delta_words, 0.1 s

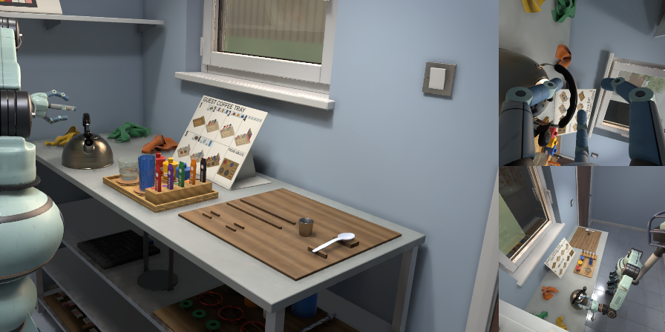R -678 351 1885, 69 19 69, 40 -91 -15, 66, tips 0 -41 147, 35 21 147, -35 20 147. Base. Camera 560, 1 28 96, 100 -5 0

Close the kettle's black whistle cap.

R left 4 up 12 near 10 ccw 11 tipleft 13t500500500i500500500m500500500 B500500500
